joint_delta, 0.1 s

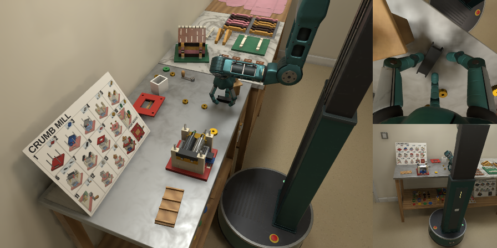R joints -7 -6 98 -43 -101 -90, 321 -49 879, -10 -5 -99, -1 100 -5, 55, tips 0 -35 152, 31 18 152, -31 18 152. Torso joints 837. Base. Camera 94 964 1700, 28 -67 -69, -92 -38 0

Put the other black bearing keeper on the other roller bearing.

R499501500500499500492t500505500i497498500m504498500 B500500500
